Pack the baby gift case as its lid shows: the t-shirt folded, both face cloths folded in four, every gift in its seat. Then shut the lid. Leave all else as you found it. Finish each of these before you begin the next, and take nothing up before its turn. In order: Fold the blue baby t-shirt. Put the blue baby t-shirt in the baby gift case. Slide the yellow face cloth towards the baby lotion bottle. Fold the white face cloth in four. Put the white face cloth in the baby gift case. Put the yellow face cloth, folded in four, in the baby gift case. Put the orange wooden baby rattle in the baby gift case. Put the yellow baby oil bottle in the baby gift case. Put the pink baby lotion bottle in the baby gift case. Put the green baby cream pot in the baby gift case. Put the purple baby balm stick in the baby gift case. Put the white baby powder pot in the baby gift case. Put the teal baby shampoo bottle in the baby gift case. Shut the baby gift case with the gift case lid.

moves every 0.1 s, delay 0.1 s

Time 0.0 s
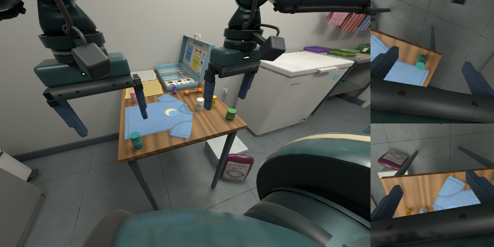C541 R530541326499600500411500454110e601490301 L466541303500600500411500454110e405498261 E473541

hold
E509500
E530499
E562497
E595495
E624494
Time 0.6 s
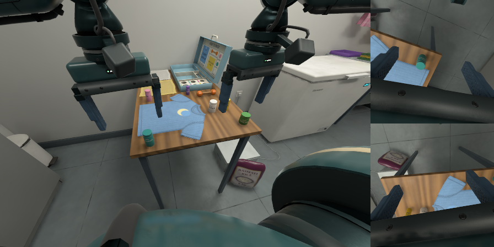C541 R544541320499600501405500468110e610490285 L477541308500600500405500468110e410498275 E481541

E642493
E649493
E643493
E625494
E597495
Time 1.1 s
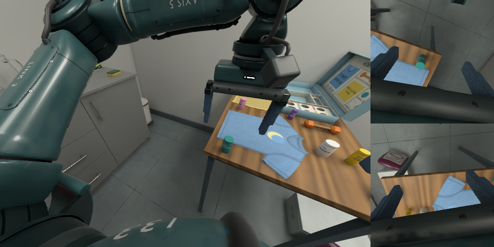C539 R593542269500600501409500540110e618491198 L536542305500600500409500541110e464499326 E524539

E562497
hold
hold
hold
hold
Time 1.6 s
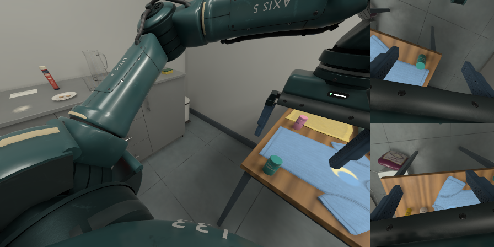C538 R600542242500600501423500564110e604491167 L555542293500600500423500564110e492499333 E540538

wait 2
E499500
E486501
E459504
E425508
E397511
E383512
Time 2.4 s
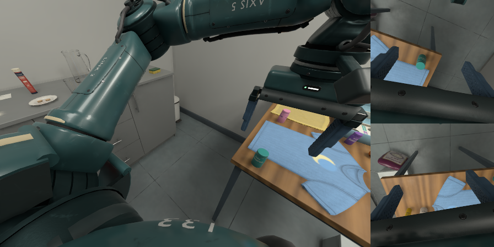C539 R598542255500600501415500553110e612491182 L546542299500600500415500553110e478499330 E532539

E388511
E411509
E446505
hold
hold
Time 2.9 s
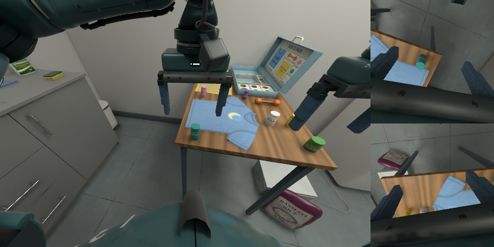C542 R573541300500600501400500503110e622490244 L506541312500600500400500503110e431498305 E502542

hold
hold
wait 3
B500502498
B500505495
B500508491
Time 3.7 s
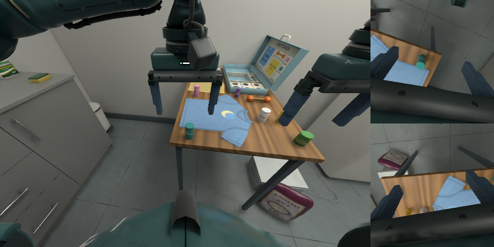C542 R570541303499600501400499500110e622490248 L503541312500600500400500500110e429498303 E500542

B499511488
B499514484
B500517481
B500520478
B499523475
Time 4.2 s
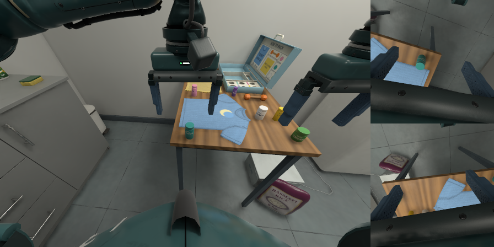C542 R570541303499600501400499500110e622490248 L503541312500600500400500500110e429498303 E500542

B499525472
B500527469
B500530467
B499532464
B499534462
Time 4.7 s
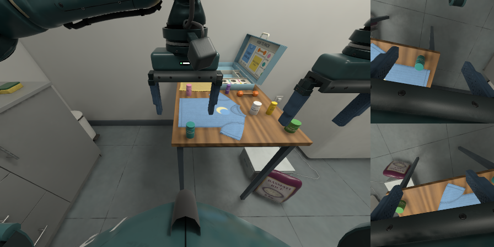C542 R570541303499600501400499500110e622490248 L503541312500600500400500500110e429498303 E500542

B500535461
B500537460
B500538458
B500539457
B500539456
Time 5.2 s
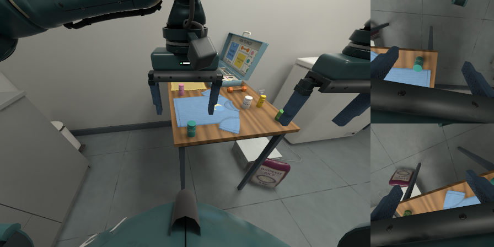C542 R570541303499600501400499500110e622490248 L503541312500600500400500500110e429498303 E500542

B500539456
B500540455
B499540455
B499540456
B500539457
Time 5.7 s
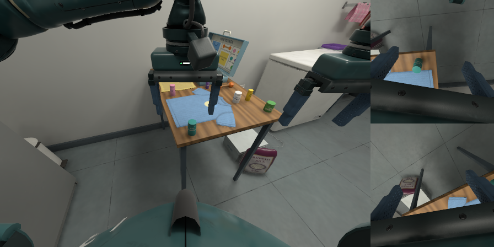C542 R570541303499600501400499500110e622490248 L503541312500600500400500500110e429498303 E500542

B500537458
B500536459
B500536460
B500534462
B499533464
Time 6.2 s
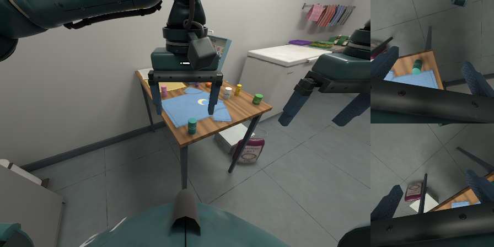C542 R570541303499600501400499500110e622490248 L503541312500600500400500500110e429498303 E500542

B499530467
B499528469
B500525471
B500523474
B500520478
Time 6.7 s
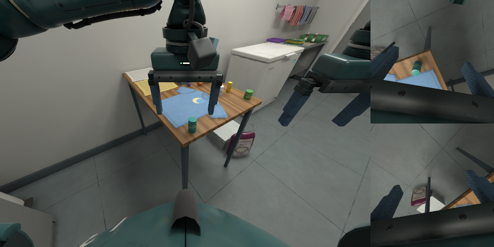C542 R570541303500600501400500500110e622490248 L503541312500600500400500500110e429498303 E500542

B499518481
B499515484
B499511487
B500508490
B500505494
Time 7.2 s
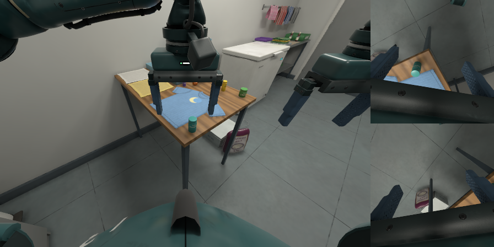C542 R570541303500600501400500500110e622490248 L503541312500600500400500500110e429498303 E500542

hold
hold
hold
hold
hold
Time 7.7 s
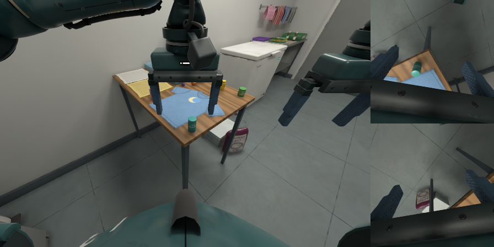C542 R570541303500600501400500500110e622490248 L503541312500600500400500500110e429498303 E500542

hold
B500503497
B501506494
B501509491
B502511488
B502514485
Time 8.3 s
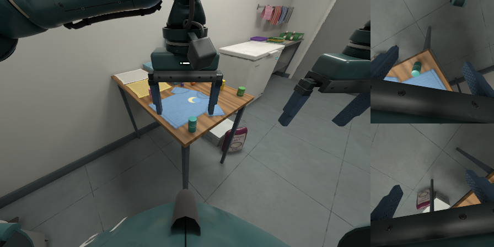C542 R570541303500600501400500500110e622490248 L503541312500600500400500500110e429498302 E500542

B503517482
B503519480
B503522477
B504524475
B504526472
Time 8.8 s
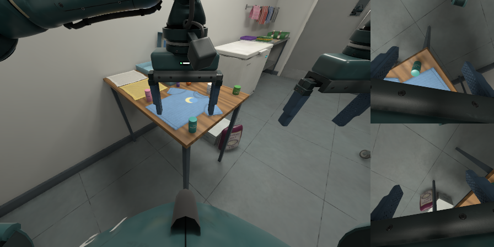C542 R570541303499600501400499500110e623490249 L503541312500600500400500500110e430498302 E500542

B505529470
B505531468
B506532466
B506534464
B506535463
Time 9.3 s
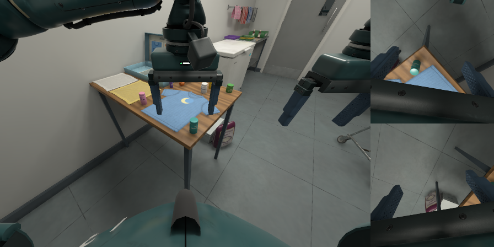C542 R570541303499600501400499500110e623490249 L503541312500600500400500500110e430498302 E500542

B506537461
B506538460
B507539459
B507539459
B507539459
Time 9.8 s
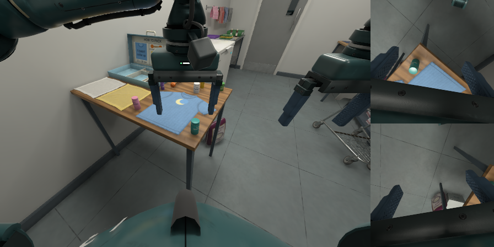C542 R570541303499600501400499500110e624490250 L503541312500600500400500500110e430498302 E500542

B507540458
B507540458
B507540458
B507539458
B507539459
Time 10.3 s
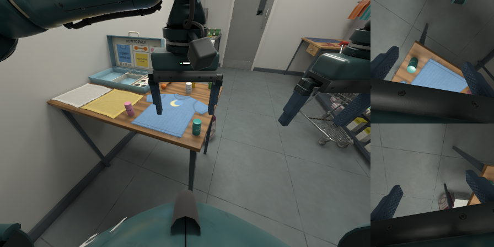C542 R570541303499600501400499500110e624490250 L503541312500600500400500500110e430498301 E500542

B506538460
B506537461
B506535463
B506534464
B506532466
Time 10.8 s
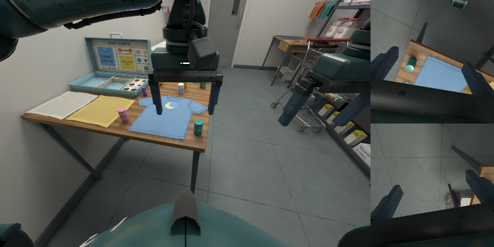C542 R570541303499600501400499500110e623490249 L503541312500600500400500500110e430498302 E500542

B505531468
B505529470
B504527471
B504525474
B503522476
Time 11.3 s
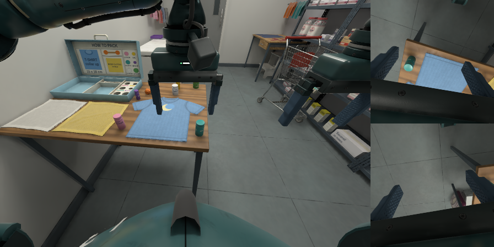C542 R570541303500600501400500500110e623490249 L503541312500600500400500500110e430498302 E500542

B503520479
B503517482
B503515485
B502512487
B501509490
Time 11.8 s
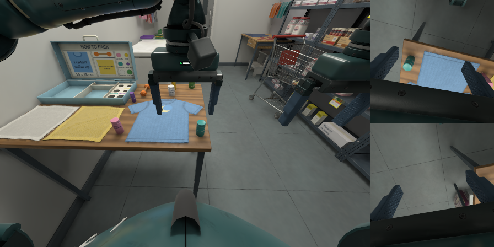C542 R570541303500600501400500500110e622490248 L503541312500600500400500500110e430498302 E500542

B500506494
B500503497
B501502499
B502504500
B504508500
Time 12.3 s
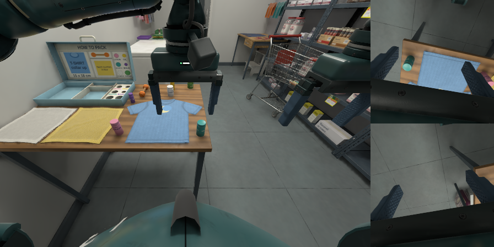C542 R570541303499600501400499500110e622490248 L503541312500600500400500500110e429498303 E500542

B505513500
B507518500
B509522500
B511526500
B512529500
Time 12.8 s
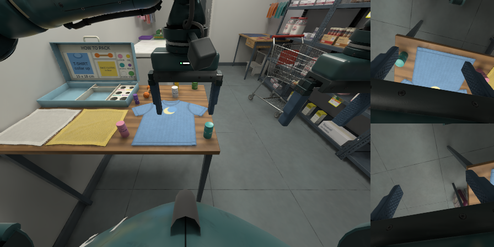C542 R570541303499600501400499500110e623490247 L503541312500600500400500500110e431498302 E500542

B512532500
B513534500
B514535500
B516537500
B516538500
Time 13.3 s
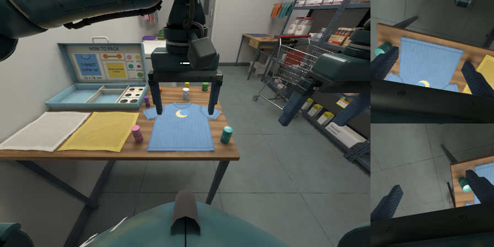C542 R570541303500600501400500500110e624490247 L503541312500600500400500500110e431498302 E500542

B516538501
B515537501
B514537500
B514536500
B514533500
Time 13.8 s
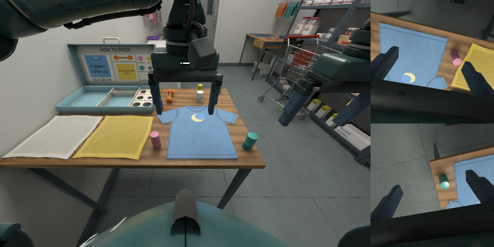C542 R570541303500600501400500500110e624490247 L503541312500600500400500500110e431498302 E500542

B513530500
B511528500
B510525500
B508521500
B507517500
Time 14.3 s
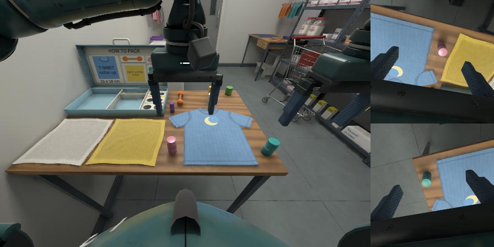C542 R571541303500600501400500500110e623490248 L503541312500600500400500500110e431498302 E500542

B505512500
B503508500
hold
hold
hold
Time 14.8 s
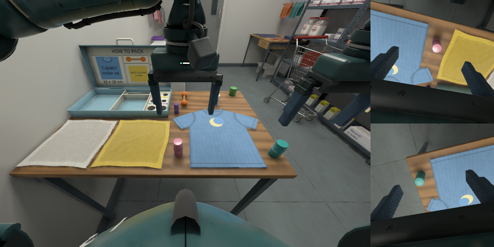C542 R570541303500600501400500500110e622490248 L503541312500600500400500500110e429498303 E500542

hold
hold
hold
B500497500
B501491500
B502484500
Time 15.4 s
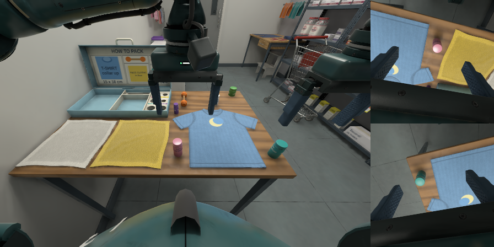C542 R571541303500600501400500500110e622490248 L503541312500600500400500500110e429498303 E500542

B503478500
B503473500
B503469501
B504467501
B504466500
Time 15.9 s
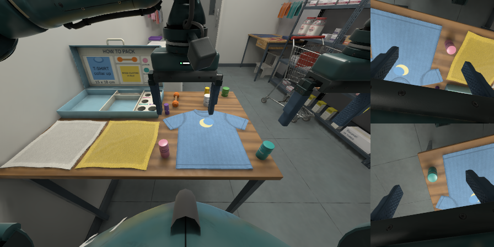C542 R570541303500600501400500500110e620490248 L503541312500600500400500500110e427498303 E500542

B504466500
B504468500
B503471501
B503475500
B502480500
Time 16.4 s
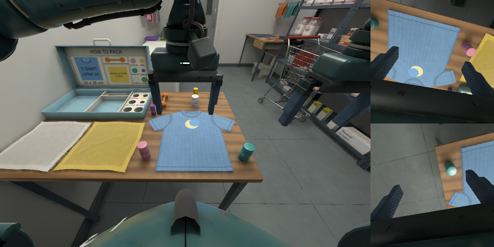C542 R570541303499600501400499500110e620490248 L503541312500600500400500500110e428498303 E500542

B502486500
B501493500
hold
hold
hold
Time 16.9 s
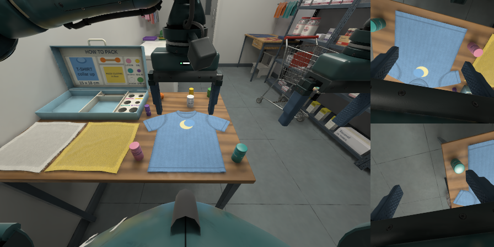C542 R570541303499600501400499500110e622490248 L503541312500600500400500500110e429498303 E500542

hold
hold
L498502503
L495504506500500500493
L491506510
L488509514500500500487
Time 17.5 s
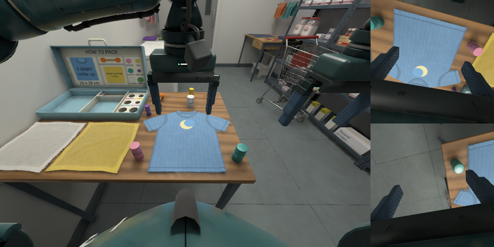C542 R570541303500600501400500500110e622490248 L502542314500600500400500500104e428498303 E500542

L484512519
L481514523500500500491
L478516526
L477517527500500500491
L476517528
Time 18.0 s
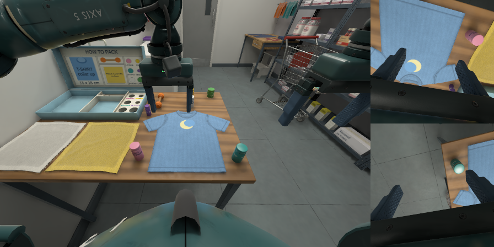C542 R570541303500600501400500500110e622490248 L492549326500600499400500500082e421505304 E500542

L477516528501500500492
L477517527
L477517527500500501491e490509499
L477516528e492508499
L477516527500500500491
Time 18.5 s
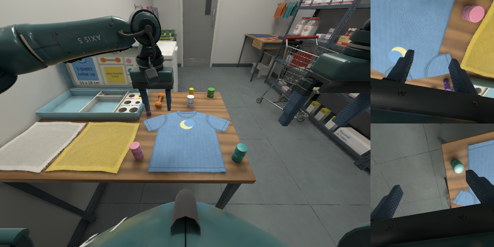C542 R570541303500600501400500500110e622490248 L480558341500600499400500500061e415512304 E500542

L477517527
L477517527501500500492
L478516526
L479515525500499500495
L482513521
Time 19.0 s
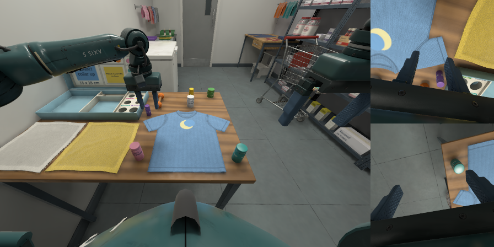C542 R570541303500600501400500500110e622490248 L468567355500600500400500500041e412518305 E500542

L486510516
L491506512
L494504508
L497503504
hold
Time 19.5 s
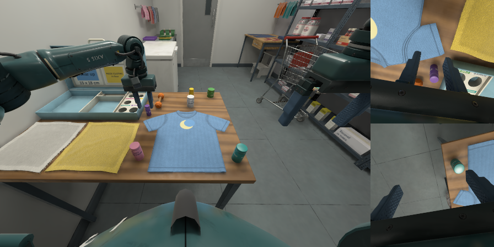C542 R570541303500600501400500500110e622490248 L462571362500600499400500500040e412521306 E500542

hold
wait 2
R501500500500501500500
R504500500501502501500
R507499500501504502500
R509499499501505503500e506507490
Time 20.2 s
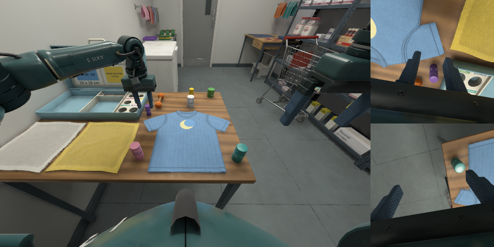C542 R572541303499600502400499502110e623491247 L462572362500600500400500499040e412521306 E500542

R511500499501507504500e507509488
R513500499502508505500e510513486
R514501499502509506500e512516486
R514503498502509507500e512519486
R514504498501509508500e512523486
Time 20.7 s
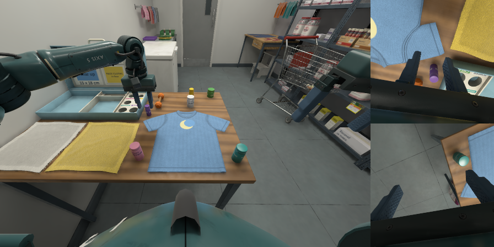C542 R578541302489599505402489516110e627497241 L462572362500600500400500499040e412521306 E500542

R513506498501509509500e512527488
R511508499500510509500e512528490
R508509500500509510500e512532494
R504511501500507511500e511535497
R499513503499505511500
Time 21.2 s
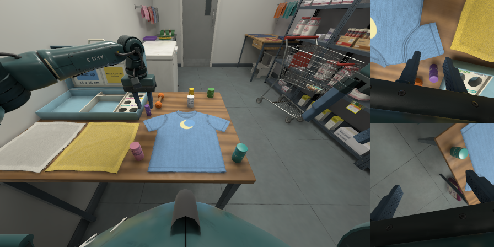C542 R584544302473596509410471531110e634512235 L462571362500600500400500499040e412521306 E500542

R494513504498504511500
R490513506498503511500e506537512
R484512507498500511500e504540519
R478511508498498510500e501536525
R474510509497496508500e498536533
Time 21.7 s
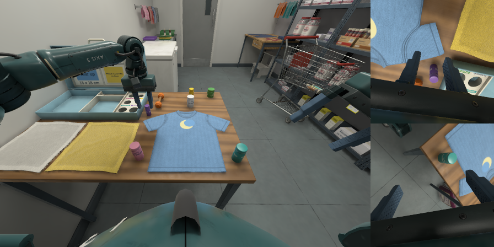C542 R578551305454588507419454536110e638531240 L462571362500600500400500499040e412521306 E500542

R470508509497494506500e495524535
R466505509498493503500e493516537
R464503508498492501500e489509541 L500499500
R463502506498491499500e487506542
R463501504499491497500e484499542
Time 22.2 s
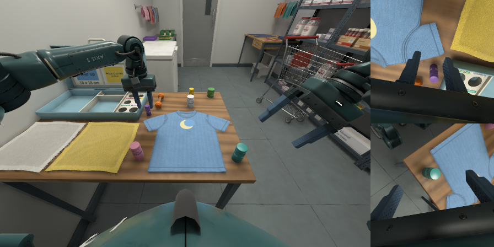C542 R561554309448585497418451528110e634543259 L462571362500600500400500499040e412521306 E500542

R464500502500490495500e483494540
R467499501501491493500e482488537
R470499500501492492500e482482533
R473500498501492490500e481479531
R476500498502493489500e478476528
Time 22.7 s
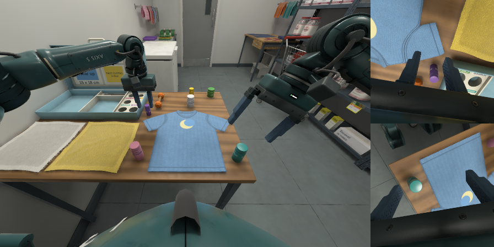C542 R543554310460591489409462514110e625538280 L462571362500600500400500499040e412521306 E500542

R480500498504494488500e479475524
R484501499504495488500e481474519
R487501499504496489500e482474515
R490501499504497489500e483476512
R493501500504498490500e484477509
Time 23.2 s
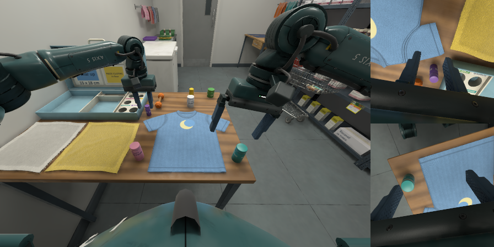C542 R534555309482598493402483503110e614525293 L462572362500600500400500499040e412521306 E500542

R495501500504499491500e486481507
R497500501504499492500e488484505
R498500501503499493500
R499500501502499495500e493489502
R500500500501500497500
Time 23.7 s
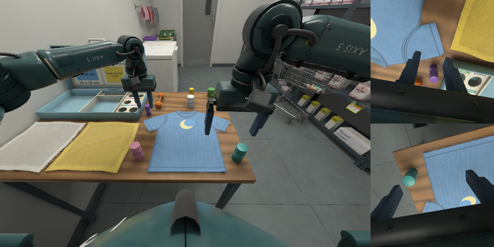C542 R532555309498600499400498500110e606516296 L462571362500600500400500499040e412521306 E500542

hold
hold
hold
R496501500500500500497 L500501500
R492503500500500500491 L500502500
R487504499 L500504501
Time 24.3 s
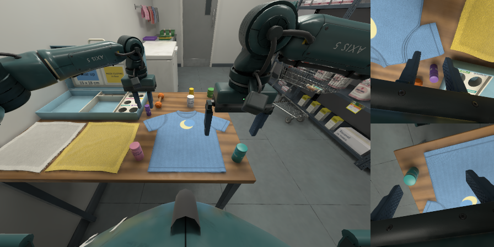C542 R531555309500600500400500500107e605514297 L462571362500600500400500499040e412521306 E500542

R482505499500500500490 L500506501
R475507499 L501508502501501500500
R470509499500500500486 L501509502
R467511498e471496514 L500510502
R465511498501499501485 L500511502
